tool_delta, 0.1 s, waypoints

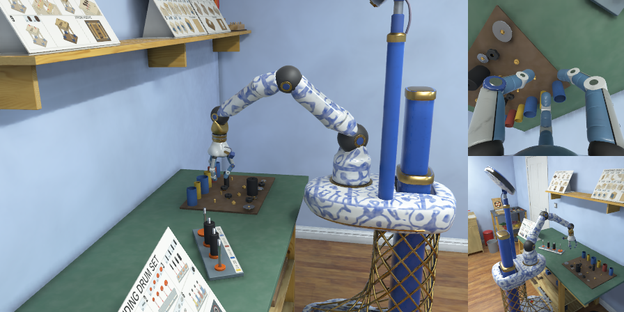R -80 602 1792, -6 100 6, -99 -6 -9, 42, tips 0 -29 147, 25 14 147, -25 15 147. Base. Camera 772, -1 28 96, 100 3 0

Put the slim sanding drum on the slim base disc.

R444487504496495501501t500500500i500500500m500500500 B500500500
